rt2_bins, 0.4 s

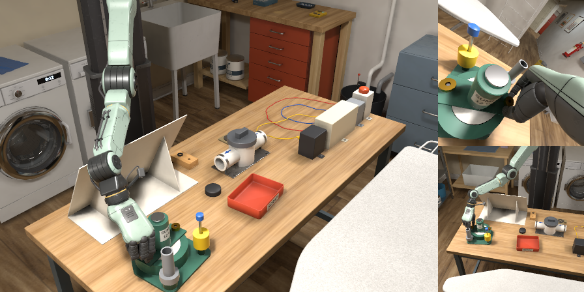R 726 -264 925, -4 -1 -100, 99 13 -4, 12, tips 20 34 149, 20 78 151, 8 52 89, -14 49 80. Base. Camera 1600 -532 1819, -73 43 -53, 51 86 -1

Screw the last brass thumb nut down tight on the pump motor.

0 128 128 128 128 128 128 255 128 133 127 129 121 126 128 128 126 128 128 126 128 128 128
